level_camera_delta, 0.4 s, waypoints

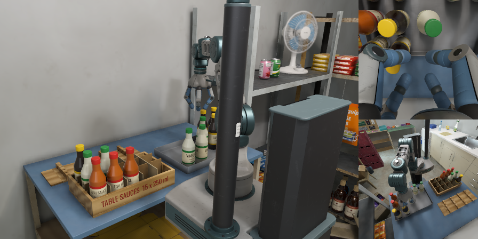R 99 394 1375, -1 100 -1, -100 -1 9, 40, tips 0 -30 157, 29 0 157, 0 29 157, -29 0 157. Base. Camera 613, 0 32 95, 100 -1 0

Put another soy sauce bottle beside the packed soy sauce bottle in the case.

R527504547501500499501t500500499i500500500m500500499r500500500 B500500500
